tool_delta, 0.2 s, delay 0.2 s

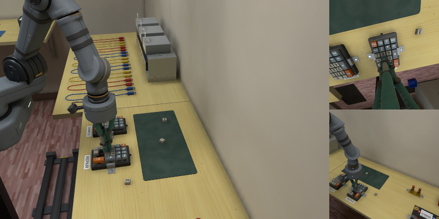R -206 642 757, 0 100 1, 65 1 -76, 3. Base. Camera 687, 0 54 84, 100 1 0

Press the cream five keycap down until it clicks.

R501501512499499500499 B500500500
